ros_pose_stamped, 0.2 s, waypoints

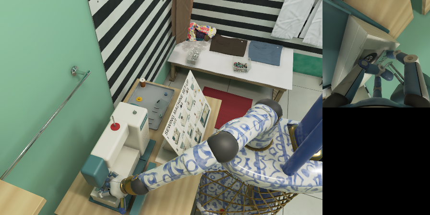R 677 284 72, 65 -15 -74, 73 -14 67, 49, tips 0 28 102, 22 24 145, -28 23 146. Base. Camera 391 650 1102, 9 -63 -77, -99 -13 -1
pose: {position: {x: 0.6767, y: 0.2837, z: 0.0718}, orientation: {x: 0.721, y: 0.593, z: 0.218, w: 0.284}}
gripper: {position: 0.0486}
thumb: {thumb_x: 0.0000, thumb_y: 0.0285, thumb_z: 0.1020}
index: {index_x: 0.0218, index_y: 0.0240, index_z: 0.1449}
middle: {middle_x: -0.0280, middle_y: 0.0228, middle_z: 0.1455}
base: {forward: 0.0000, left: 0.0000, turn_left: 0.000}

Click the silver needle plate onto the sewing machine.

pose: {position: {x: 0.6793, y: 0.2826, z: 0.0600}, orientation: {x: 0.724, y: 0.597, z: 0.213, w: 0.274}}
gripper: {position: 0.0334}
thumb: {thumb_x: 0.0000, thumb_y: 0.0285, thumb_z: 0.1019}
index: {index_x: 0.0219, index_y: 0.0187, index_z: 0.1452}
middle: {middle_x: -0.0266, middle_y: 0.0167, middle_z: 0.1463}
